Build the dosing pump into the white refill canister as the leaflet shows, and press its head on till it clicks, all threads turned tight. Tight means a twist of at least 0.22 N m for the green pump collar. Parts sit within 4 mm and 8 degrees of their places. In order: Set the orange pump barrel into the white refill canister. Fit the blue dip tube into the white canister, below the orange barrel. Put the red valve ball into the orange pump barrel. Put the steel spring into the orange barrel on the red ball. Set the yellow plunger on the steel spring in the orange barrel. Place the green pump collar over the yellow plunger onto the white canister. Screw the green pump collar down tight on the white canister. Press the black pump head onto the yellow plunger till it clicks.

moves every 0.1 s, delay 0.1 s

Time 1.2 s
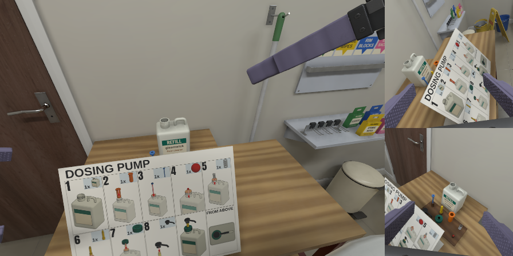C535 R535521328444560557570497572128e628531279 L431556292569548555552521417128e387584209 E470534

hold
R500501501499501500500
R502504503497503501500
R505508507493507502500
R509514511489511502500
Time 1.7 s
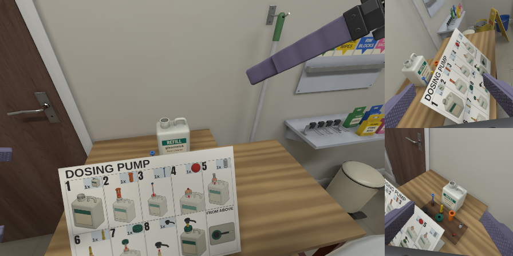C535 R535522329445561557572500569128e628531279 L431556292569548555552521417128e387584209 E470534

R513521514485516502500
R517526517482522503500
R522530518479526503500
R526535518478530503500
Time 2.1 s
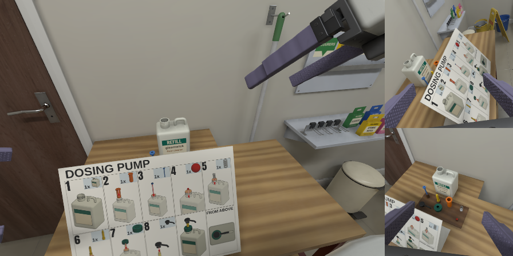C535 R542532336458573554588518544128e628526276 L431556292569548555552521417128e387584209 E470534

R531538518478535502500
R535539516479538500500
R538539512481540498500
R541537509484542496500
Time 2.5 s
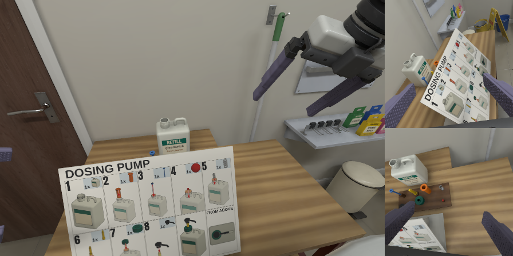C535 R556549343482589543596526486128e626516273 L431556292569548555552521417128e387584209 E470534

R543534506487543494500
R544530503490542492500
R543526500493539490500
R540520498496536489500
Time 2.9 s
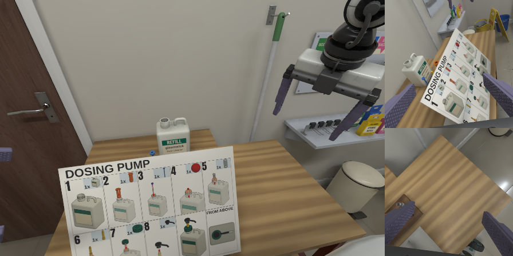C535 R575563345514595526568510428128e620504274 L431556292569548555552521417128e387584209 E470534

R536515498499533488500e479476510
R532511498500528488500e479478510
R527508497501523489500e482484510
R522505498502518491500e486489508
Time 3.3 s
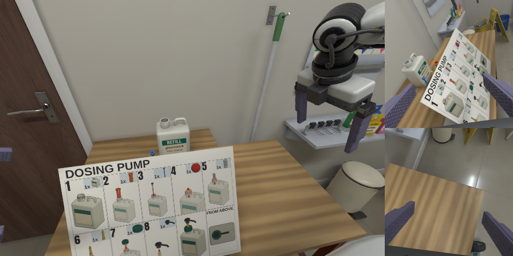C535 R591570344542590510525499403128e609492280 L431556292569548555552521417128e387584209 E470534

R516502499502513493500e489492506
R510501499502508495500e493495504
R504501499501504498500e496497502
Re499499501
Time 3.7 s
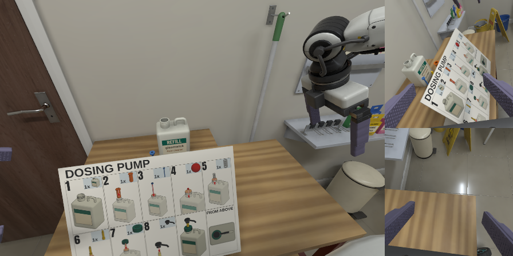C535 R596571343550587505511500401128e605490282 L431556292569548555552521417128e387583209 E470534

R500500500500500500500
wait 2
B500500503
B501500512
B502500525
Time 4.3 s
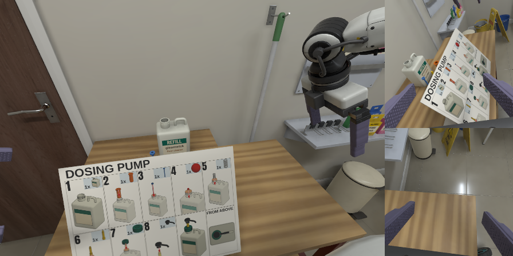C535 R596571343550587505511500401128e605490282 L431556292569548555552521417128e387584209 E470534

B503500538
R498500500 L499500499 B503500550
L499500499 B504500559
R499500500 B504500567
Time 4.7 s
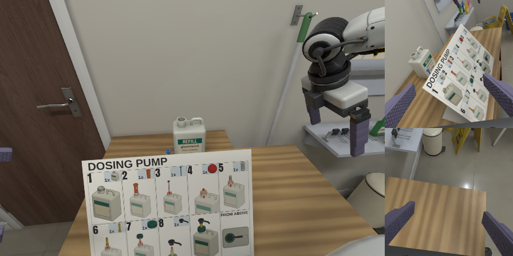C535 R596571343550587505511500401128e603490285 L431556291569548555552521417128e387584206 E470534

B505501572
R500500501500499500500 B505501574
B505500574
L500500500 B504500572
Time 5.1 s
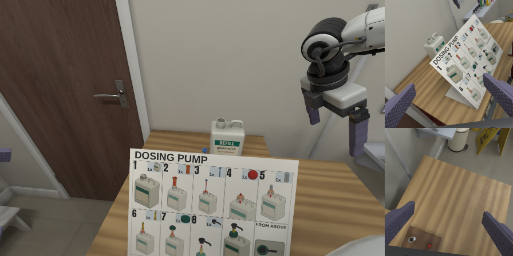C535 R596571343550587505511500401128e605490282 L431556291569548555552521417128e387584209 E470534

R500500500 B504500568
B504500560
B504500551
R501500500 B503500540
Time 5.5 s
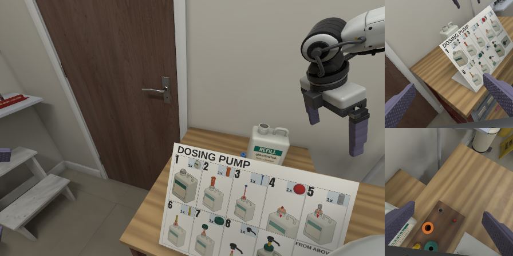C535 R596571344550587505512500401128e604490284 L431556291569547555552521417128e387584207 E470534

R501500499 B502500528
R501500499 L501500500 B501500515
R502500499500501500500 L502500501
hold
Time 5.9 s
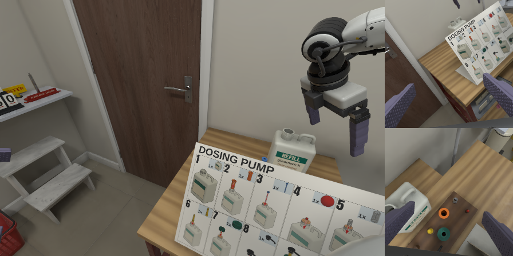C535 R596571343550587506512500401128e605490282 L431556291569548555552521417128e387584209 E470534

hold
hold
hold
E491500
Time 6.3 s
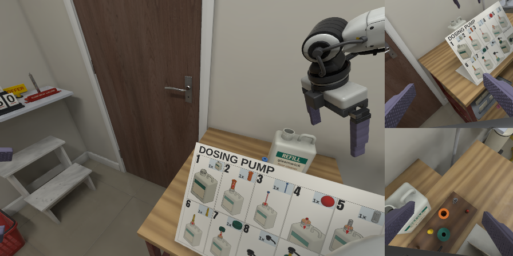C535 R596571343550587505511500401128e605490282 L432556292569548555552521417128e387584209 E470534

E468501
E437503
E413504
E407504
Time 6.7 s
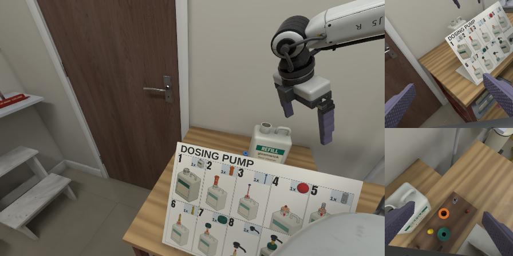C535 R570571361548587516532500405128e591489303 L420556276556548568568521430128e394583186 E457535

E424503
hold
hold
hold
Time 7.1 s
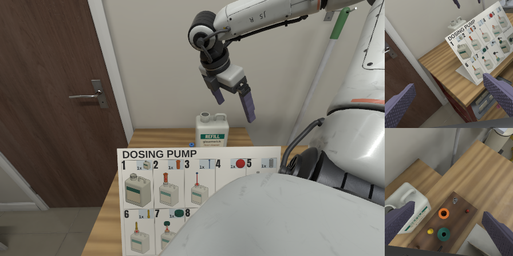C536 R534570374542587527554500416128e570489324 L410556254537548580583521449128e408583161 E443535

hold
hold
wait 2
R500492500500499500500
R500483498500497500500
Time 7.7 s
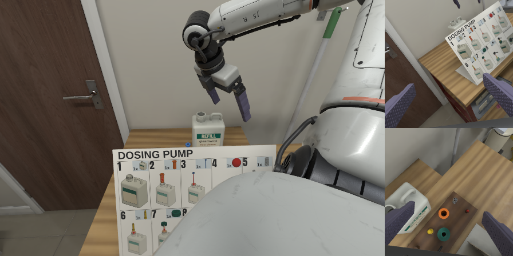C536 R533570375542587527556500417128e569489325 L410556253536548580584521450128e409583159 E442535

R499472493500495500500e514504494
R499468487500492500460e519505492
R501489480500490500460e519505490
R502516477500489500460
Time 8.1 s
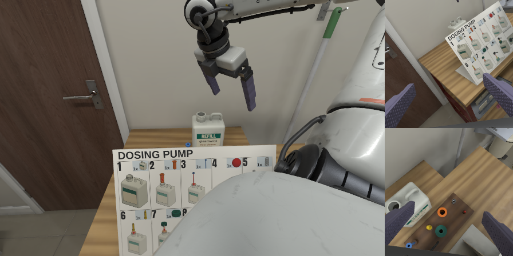C536 R532559371538587532563500423128e574490321 L410556253536548580584521450128e409583159 E442535

R503538489499487500500
R504550504499487500460
R503554513499487501467
R503553515499487501500
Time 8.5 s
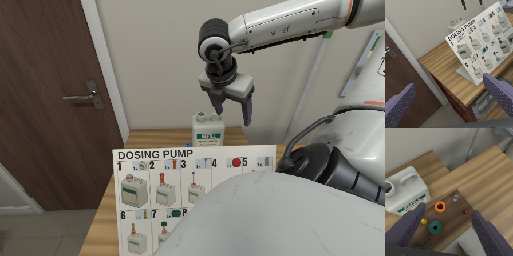C536 R534579369531587539579500438082e582498322 L410555253536548580584521450128e409583159 E442535

R502552515500487500500
R502552514500488500500
R501549511500490501500
R500542508500492501500
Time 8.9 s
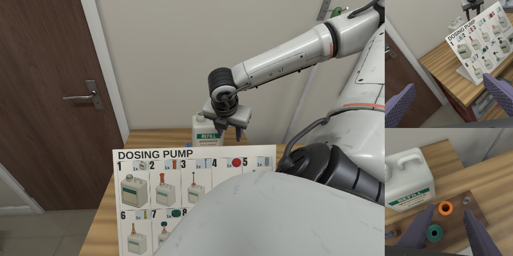C536 R535599374524587542588499452056e582503327 L410555253536548580584521450128e409583159 E442535

R500531504500495500500
R500519501
R500509500
hold
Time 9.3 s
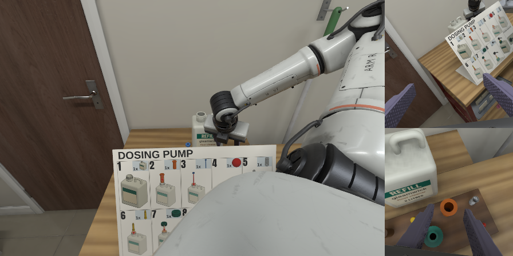C536 R535611375521587544590500457056e581509332 L410555253536548580584521450128e409583159 E442535

hold
hold
R502504502
R503510504
R504516507
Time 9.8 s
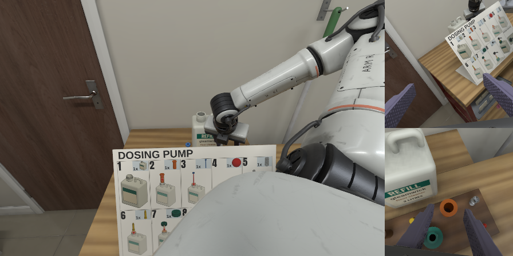C536 R535613376521587544590500457056e581510333 L410555253536548580584521450128e409583160 E442535

R504518509
R504515508
R503511505
R501505503
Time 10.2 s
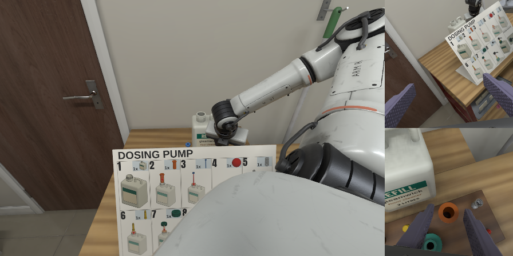C536 R537620380521587544590500457056e580514336 L410555253536548580584521450128e409583159 E442535

hold
R500500500
R500500499500500500478
hold
hold
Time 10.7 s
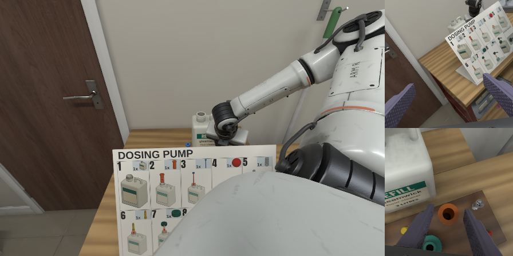C536 R537621380521587544590500457056e580515336 L410555253536548580584521450128e409583160 E442535

hold
hold
hold
hold
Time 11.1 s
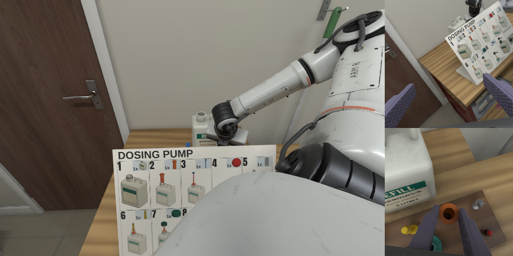C536 R537621380521587544590500457037e580515336 L410555253536548580584521450128e409583160 E442535

hold
R500493501500500500497
R500484501
R500473500
R500465500500499500500
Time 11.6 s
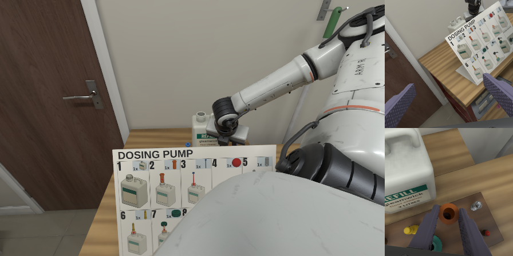C536 R537614380521587544590500457036e581510333 L410555253536548580584521450128e409583159 E442535

R499459500500496500500e505471477
R498454501500493500500
R496450504500490500500
R493449507500488500500
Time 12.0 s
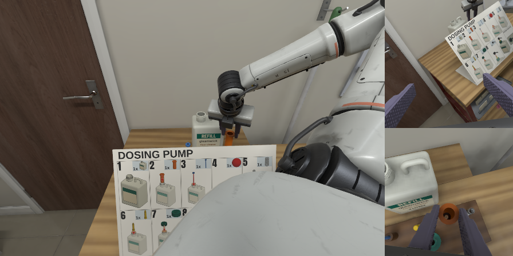C536 R536597380517587546593500464036e583501325 L410555253536548580584521450128e409583160 E442535

R490450512500487500500
R486452516499486500500
R482455520499485500500
R478460525500485500500
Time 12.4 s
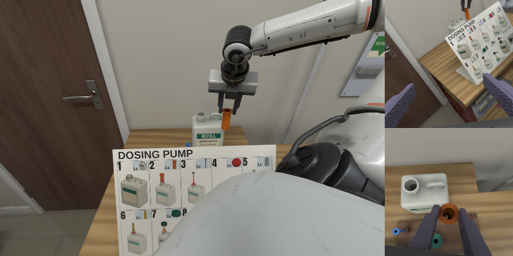C536 R530573387506588548599500487036e587496315 L410555253536548580584521450128e409583160 E442535

R473468531501485500500
R469477535501485500500
R466489538500486500500
R466500538500487500500
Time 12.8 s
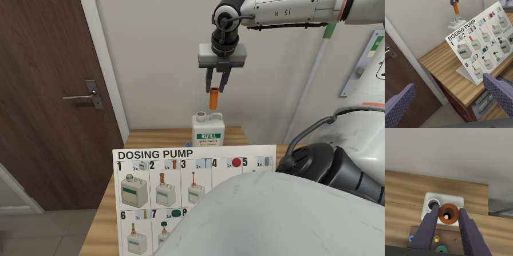C536 R519562400497588548600500506036e583499322 L410555253536548580584521450128e409583160 E442535

R474513531501490500500
R483521522502493500500
R491520511501496501500
R496515503501498501500
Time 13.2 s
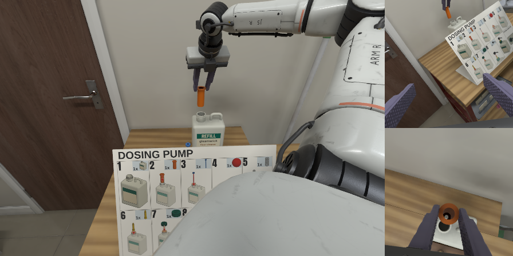C536 R509569412491588547598500520036e575506335 L410555253536548580584521450128e409583159 E442535

R499508500
hold
hold
R502501494
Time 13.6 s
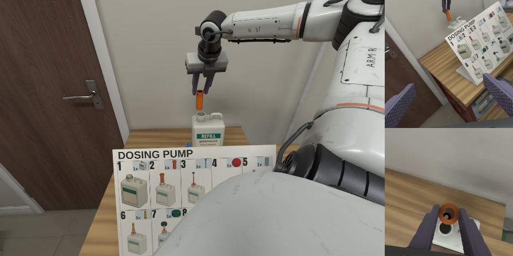C536 R508571412490587547598500521036e575507335 L410555253536548580584521450128e409583160 E442535

R504501488
R504500487
R503500488
R502502492
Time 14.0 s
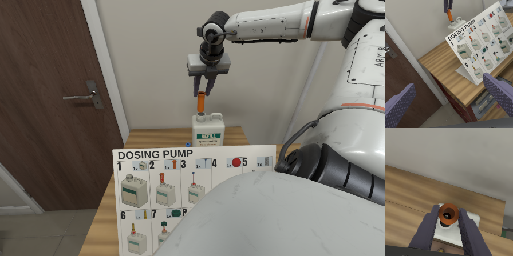C536 R510571407490587548598500521036e577506333 L410555253536548580584521450128e409583160 E442535

R501504496
R500508499
R500512500
R500519500
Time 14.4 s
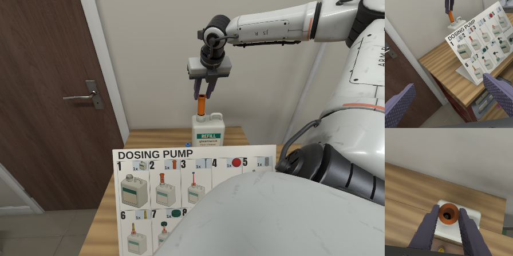C536 R510575406490587548598500521036e579506332 L410555253536548580584521450128e409583160 E442535

R500524500
R500528500
R500529500
R500523500
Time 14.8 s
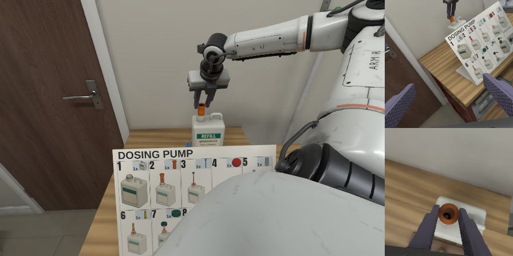C536 R510587406490587547598500521036e578509334 L410555253536548580584521450128e409583160 E442535

R500515500
R500507500
hold
hold
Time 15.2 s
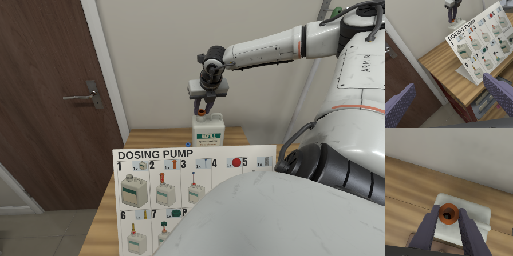C536 R510591406490587548598500521036e578511335 L410555253536548580584521450128e409583160 E442535

R500500500500500500510
hold
hold
hold
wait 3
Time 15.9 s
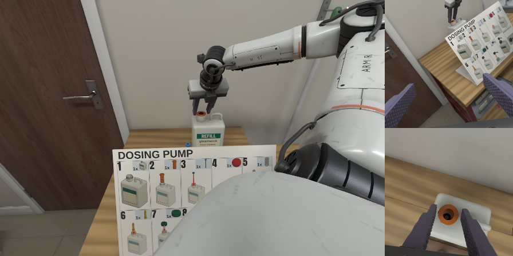C536 R510591406490587548598500521046e578511335 L410555253536548580584521450128e409583160 E442535

hold
R501493496
R501486491500501500500
R497482480501505499500
R492483469502509499493
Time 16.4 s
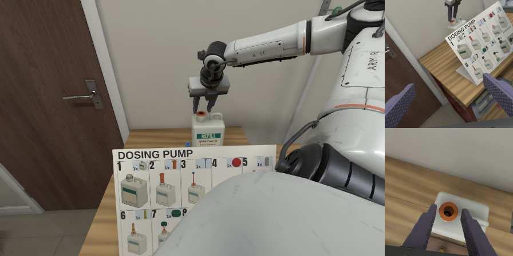C536 R510587403491587548598500519046e578509334 L410555253536548580584521450128e409583160 E442535

R485493461502513500500e486484499
R479505457502516500500e475488509
R477516458502518500500e464493517
R478523462502517501500e455494518
